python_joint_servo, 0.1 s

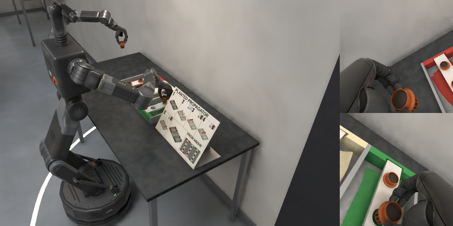R joints 58 31 -75 90 28 -73 70, 548 -135 107, 0 0 -100, 99 -14 0, 29, tips 15 24 124, 24 67 125, 6 69 125, -10 43 56, -22 42 51. L joints 121 68 -113 114 73 -69 56, 472 327 356, 0 0 -100, -99 -13 0, 30, tips 15 -23 124, 24 -67 125, 6 -68 126, -10 -43 56, -22 -42 51. Torso joints 394. Base. Camera -318 -1524 1157, 44 68 -59, 84 -54 1
right.servo_j([1.010, 0.544, -1.307, 1.577, 0.495, -1.273, 1.227])
right.gripper.move(0.029)
right.move_thumb(0.015, 0.024, 0.124)
right.move_index(0.024, 0.067, 0.125)
right.move_middle(0.006, 0.069, 0.125)
right.move_ring(-0.010, 0.043, 0.056)
right.move_little(-0.022, 0.042, 0.051)
left.servo_j([2.118, 1.194, -1.969, 1.989, 1.268, -1.202, 0.981])
left.gripper.move(0.030)
left.move_thumb(0.015, -0.023, 0.124)
left.move_index(0.024, -0.067, 0.125)
left.move_middle(0.006, -0.068, 0.126)
left.move_ring(-0.010, -0.043, 0.056)
left.move_little(-0.022, -0.042, 0.051)
torso.move(0.394)
base.move(0.000, 0.000, 0.000)

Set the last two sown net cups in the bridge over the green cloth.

right.servo_j([1.009, 0.543, -1.308, 1.577, 0.492, -1.274, 1.229])
right.gripper.move(0.014)
right.move_thumb(0.015, 0.032, 0.123)
right.move_index(0.023, 0.064, 0.124)
right.move_middle(0.007, 0.064, 0.124)
right.move_ring(-0.010, 0.042, 0.057)
right.move_little(-0.021, 0.042, 0.051)
left.servo_j([2.118, 1.194, -1.969, 1.988, 1.268, -1.202, 0.981])
left.gripper.move(0.015)
left.move_thumb(0.016, -0.031, 0.123)
left.move_index(0.023, -0.065, 0.125)
left.move_middle(0.006, -0.061, 0.123)
left.move_ring(-0.011, -0.042, 0.057)
left.move_little(-0.021, -0.042, 0.051)
